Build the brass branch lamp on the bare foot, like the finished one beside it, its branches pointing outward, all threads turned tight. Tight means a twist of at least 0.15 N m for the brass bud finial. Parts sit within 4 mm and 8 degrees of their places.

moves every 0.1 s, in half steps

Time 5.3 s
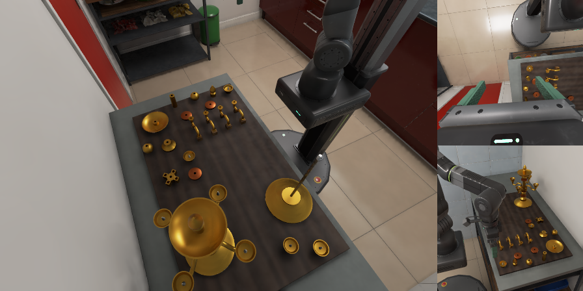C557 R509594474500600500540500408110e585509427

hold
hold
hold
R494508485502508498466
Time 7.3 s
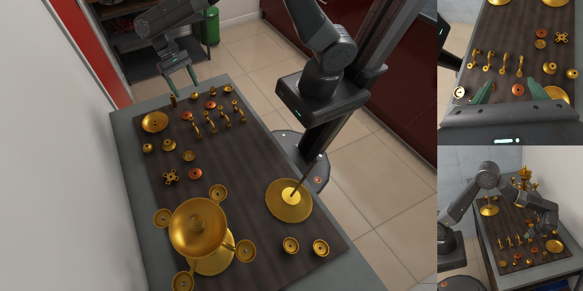C557 R463643400535582455420501440076e521539418

R435558403479550489500
R435556407479550493500
R436554410480550496500
R443546421482544496500
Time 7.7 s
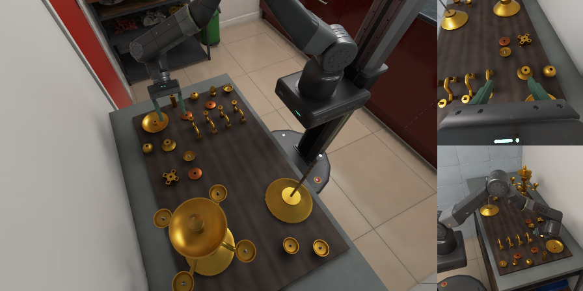C557 R450656379520573434404501472076e510550414

R451536436484536498500
R465524455488526501500
R479514473492518503500
R489506489
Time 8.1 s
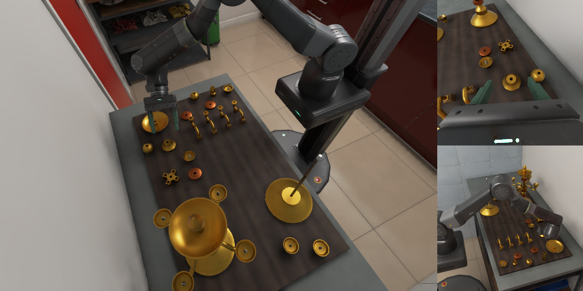C557 R443662370508567426401501489076e506556412

hold
hold
hold
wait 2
R504496498
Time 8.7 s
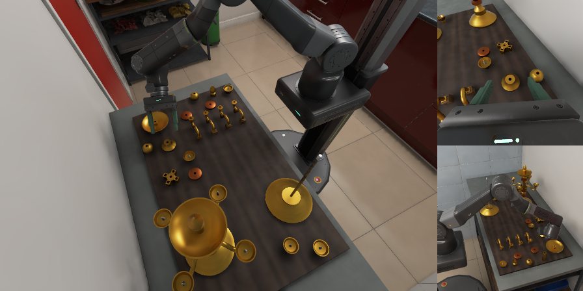C557 R443662370508567426401500489076e506557412

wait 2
R502498500
hold
R502502498
R503520488
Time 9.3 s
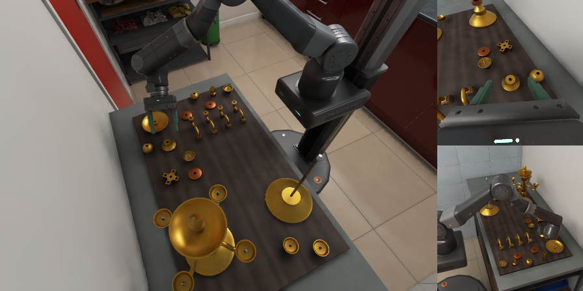C557 R443662370508567426401500489076e506556412

R505540476
R505548472
R505546476
R504536480
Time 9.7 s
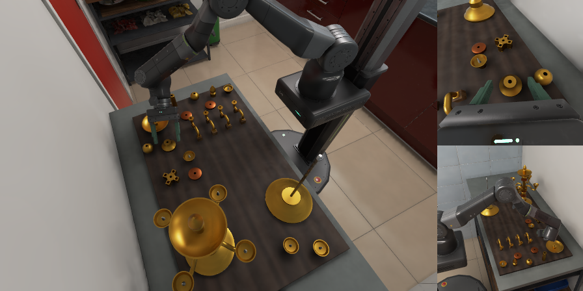C557 R443672365508567426401500489076e503562409

R504528484
R503514492
R502504498
R502498500498502500500
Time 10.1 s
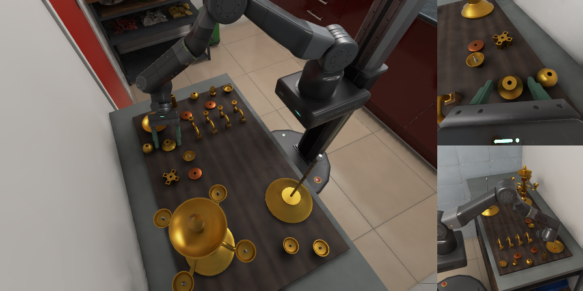C557 R443675363508567426401500490076e502565407

R502498500498502500460
R502498500500500500460
R502498500500500500460
R502498498500500500460
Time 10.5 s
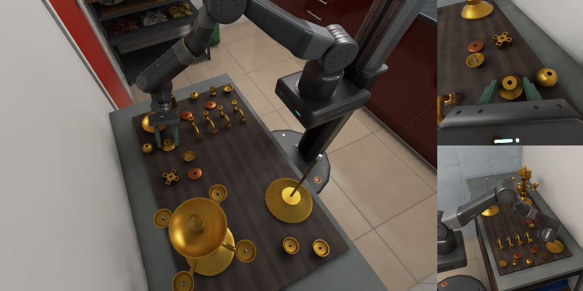C557 R443675363507566426400500490055e502565408

R502498500500500500460
R502498500500500500490
R502498500500500500490
R502498500500500500490
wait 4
R510472497
R521444490500498500500
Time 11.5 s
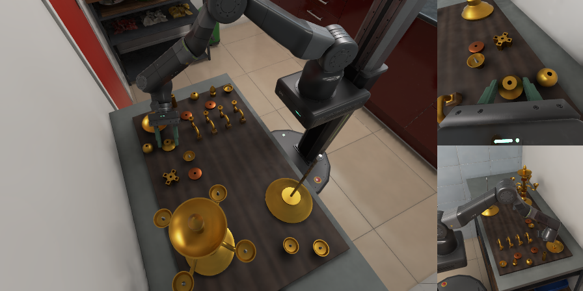C557 R444673363508566426400501490055e503563408

R549426478502494502500
R579422467500492500500
R596424459500492500500
R598428457500492500500
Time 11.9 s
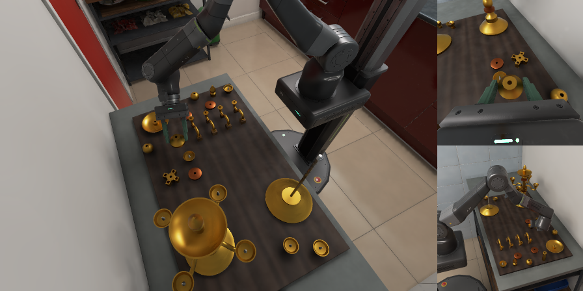C557 R459657356511567426401500486055e515547405

R600430456500490500500
R602430456500490498500
R602432456500490498500
R600430456498492500500
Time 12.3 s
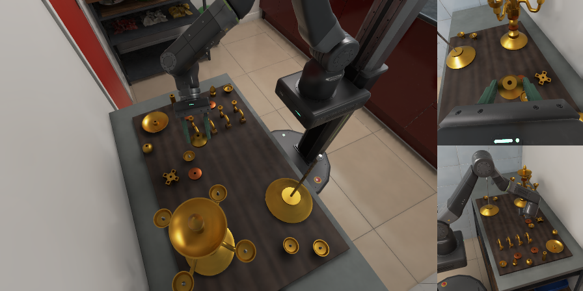C557 R481642347516567428402500479055e532532401

R600430456498492500500
R600430458500490500500
R600430458500490500500
R600430458500492500500
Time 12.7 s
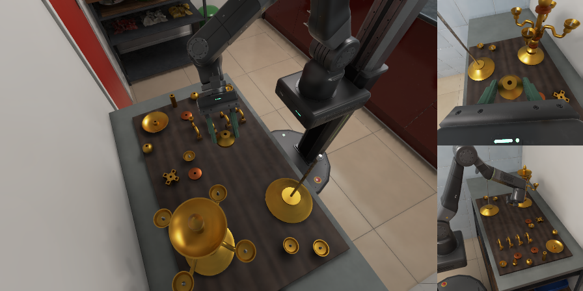C557 R503627337520567429404500473055e553520401

R600432458498492498500
R600432458498490498500
R600430458500490500500
R600430460500490500500
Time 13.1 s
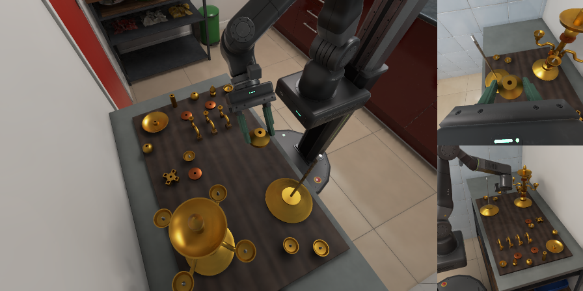C557 R525613327525567430406500466055e572513405

R598432459498492500500
R589438462498492500500
R570450472
R547464481500496498500
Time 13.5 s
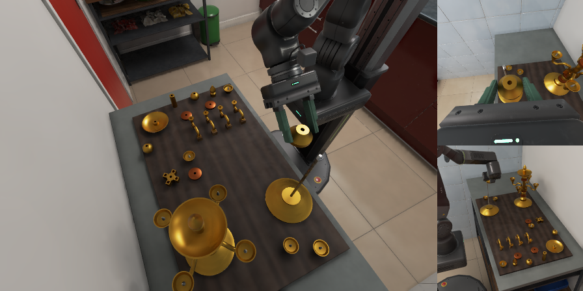C557 R544600319528567431408500462055e586509412

R523482491
hold
hold
hold
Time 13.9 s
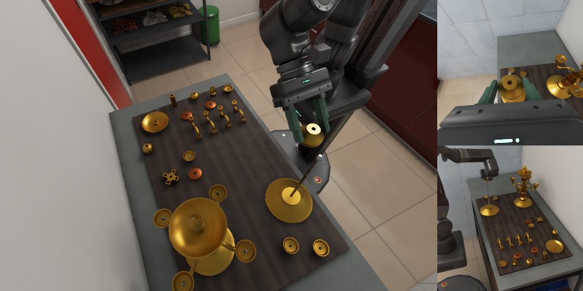C557 R547598318530567432408501460055e587509413

hold
hold
hold
R498500502
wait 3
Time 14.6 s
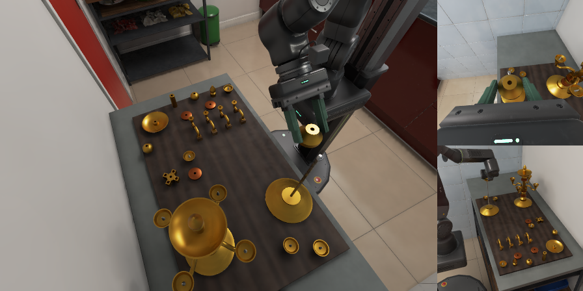C557 R546598318530567432408501460055e587509413

R510498485
R518498466
R521500458
R521502462498498502500
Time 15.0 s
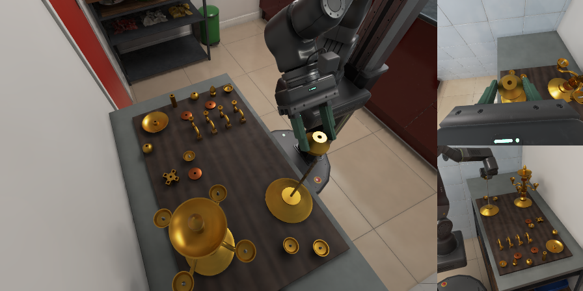C557 R549598311530567432408501460055e586510410

R513508473
R507516489
R502520498
R500520502
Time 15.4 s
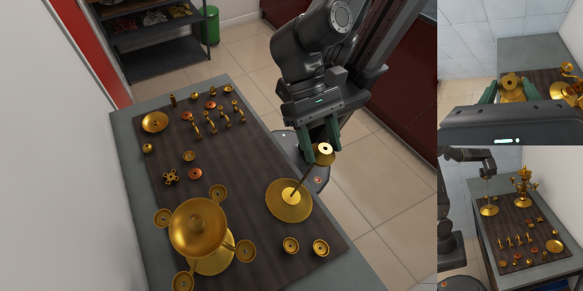C557 R551601307530567432409500460055e585510407

R500518502
R500514502
R500508502
hold
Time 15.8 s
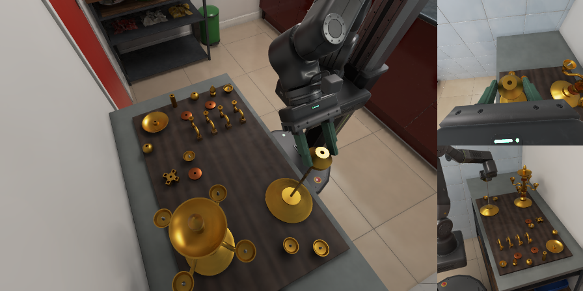C557 R551605307530567432408500460055e584511405

hold
hold
hold
R502522502
R502550502
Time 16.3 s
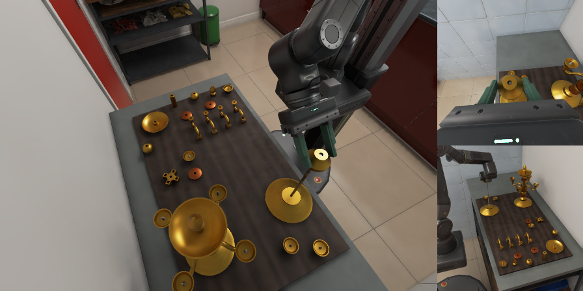C557 R551609307530567432408499460055e583511404

R500574502
R500588502
R500594502
R500596502
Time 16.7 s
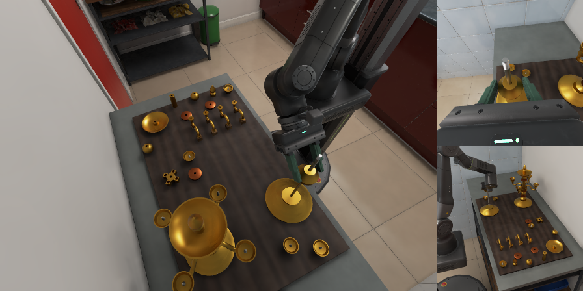C557 R551628307530566432409500460055e575515393

R500596502
R500596504
R502594504
R502592502
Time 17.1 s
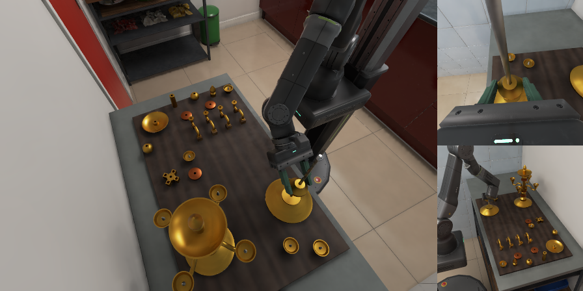C557 R551650307530567432409500460055e562524379

R502582502
R500566504
R500546504
R502530502500500500517
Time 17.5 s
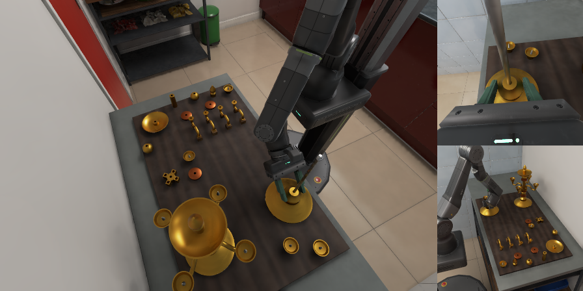C557 R551664307530567432409500460055e553534369

R502512502
R502500502
hold
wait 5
R502496502
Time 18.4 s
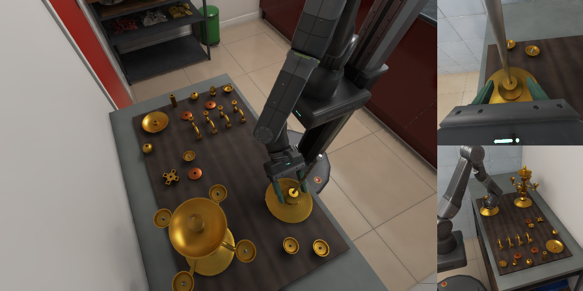C557 R551665307530567432409500460072e552535367

hold
hold
hold
R491492525
